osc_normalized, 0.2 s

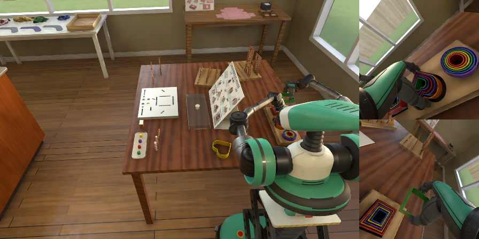R 722 -241 106, 0 1 -100, 100 -5 0, 70, tips 15 4 124, 24 89 125, 7 89 126, -10 42 56, -22 42 51. L 552 -164 37, 3 0 -100, 5 100 0, 87, tips 15 4 124, 24 -99 125, 6 -98 125, -10 -42 57, -22 -40 52. Base. Camera -463 523 1033, 73 -1 -68, -4 -100 -3

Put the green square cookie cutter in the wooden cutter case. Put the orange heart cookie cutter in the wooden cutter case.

[0.000, 0.000, 0.000, 0.000, 0.000, 0.000, -0.14, 0.000, 0.000, 0.000, 0.000, 0.000, 0.000, 0.000, 0.000, 0.000, 0.000, 0.000, 0.000, 0.000, 0.000, 0.000, -0.004, -0.002, 0.045, 0.000, 0.000, 0.000, -0.82, 0.000, 0.000, 0.000, -0.006, 0.008, 0.000, 0.000, 0.000, 0.000, 0.001, 0.006, 0.019, 0.000, -0.005, 0.013, 0.000, 0.000, 0.000]
